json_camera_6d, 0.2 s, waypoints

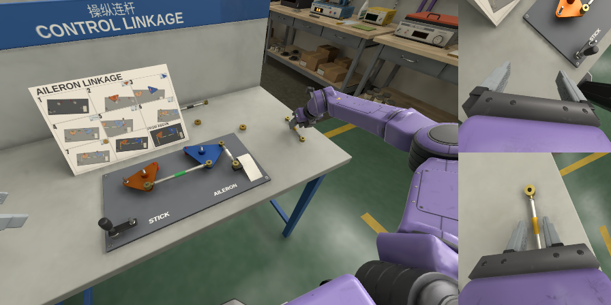R 293 -122 833, -11 24 96, 98 -15 15, 34. L -497 127 427, 28 27 92, 85 38 -37, 94. Base. Head -20 46. Camera 543, 0 -70 -72
{"right": {"position": [0.293, -0.122, 0.833], "rotation": [-0.177, -0.960, 0.218, 0.978, -0.146, 0.148], "gripper": 0.034}, "left": {"position": [-0.497, 0.127, 0.427], "rotation": [0.449, -0.885, 0.124, 0.849, 0.379, -0.368], "gripper": 0.094}, "base": [0.000, 0.000, 0.000], "head": [-0.352, 0.800]}

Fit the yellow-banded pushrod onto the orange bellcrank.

{"right": {"position": [0.292, -0.118, 0.845], "rotation": [-0.176, -0.961, 0.215, 0.978, -0.146, 0.147], "gripper": 0.034}, "left": {"position": [-0.497, 0.127, 0.427], "rotation": [0.449, -0.885, 0.124, 0.849, 0.379, -0.368], "gripper": 0.094}, "base": [0.000, 0.000, 0.000], "head": [-0.352, 0.800]}
